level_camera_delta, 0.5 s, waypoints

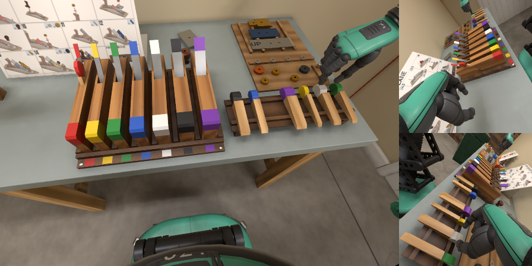R 344 318 336, 0 100 1, -99 0 -14, 16, tips 15 25 124, 16 68 125, 6 44 74, -10 40 66, -22 39 59. L -446 226 243, 0 100 1, -89 0 -46, 18, tips 15 -24 125, 15 -70 126, 7 -43 74, -10 -40 66, -21 -39 60. Base. Camera 1196, 3 87 48, 100 -3 0

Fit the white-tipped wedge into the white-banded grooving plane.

R501536502500500500501t500501500i500500500m500500500r500500500l500500500 L500500500500500500501t500500500i500500500m500499500r500500500l500500500
